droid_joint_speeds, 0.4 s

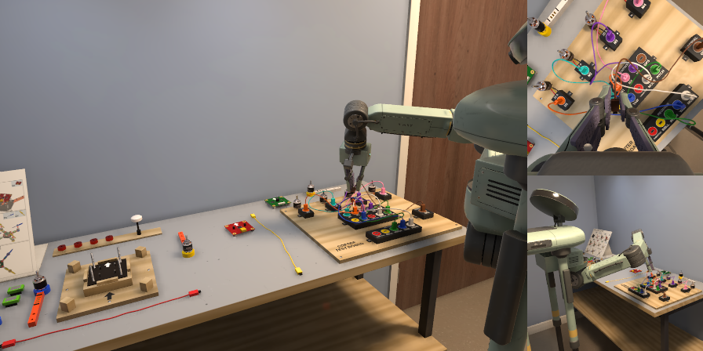R joints 57 110 -76 108 -85 97 -76, 729 -38 137, 24 -19 -95, -77 -63 -6, 12. Torso joints 591. Base. Camera -169 634 539, 88 -35 -31, -39 -92 -5

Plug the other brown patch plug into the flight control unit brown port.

[0.61, -0.37, 0.03, 0.27, -0.63, -0.74, -1.80, 0.92, 0.000, 0.000, 0.000, 0.000]
